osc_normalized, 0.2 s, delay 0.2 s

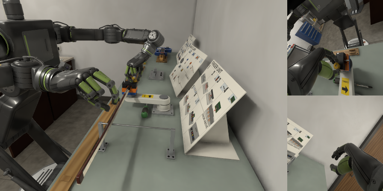R 540 -363 270, 72 -8 -69, 68 -9 72, 20, tips 15 29 124, 23 64 125, 7 65 125, -10 40 66, -22 39 59. L 516 101 170, 0 0 -100, 86 50 0, 24, tips 15 -28 124, 24 -66 125, 6 -68 125, -10 -43 56, -22 -42 51. Base. Camera 673 -737 470, -12 90 -42, 99 14 1

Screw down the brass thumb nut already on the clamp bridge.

[0.000, -0.003, -0.001, 0.000, 0.000, 0.000, 0.58, 0.000, 0.000, 0.000, 0.000, 0.000, 0.000, 0.000, 0.000, 0.000, 0.000, 0.000, 0.000, 0.000, 0.000, 0.000, -0.006, -0.014, -0.004, 0.004, 0.001, 0.567, 0.44, 0.000, 0.000, 0.000, 0.000, 0.000, 0.000, 0.000, -0.008, 0.000, 0.000, 0.005, 0.011, 0.000, -0.002, 0.007, 0.000, 0.000, 0.000]
